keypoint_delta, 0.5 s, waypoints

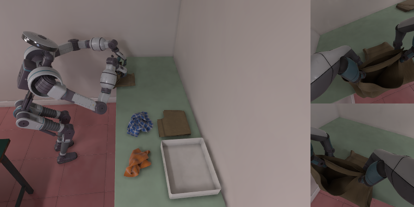R -281 1269 1745, -24 92 30, 97 21 13, 0, tips 20 43 154, 25 63 155, 6 63 155. L -302 1269 1902, -18 95 -26, -97 -22 -11, 0, tips 22 -49 152, 30 -68 154, 6 -67 153. Base. Camera 1371, 4 69 73, 100 -6 0

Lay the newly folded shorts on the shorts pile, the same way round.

R533546503474490498473494498t505530489i503481493m500492496 L532546503475490499474495499t503480492i499514494m500504498 B500500500
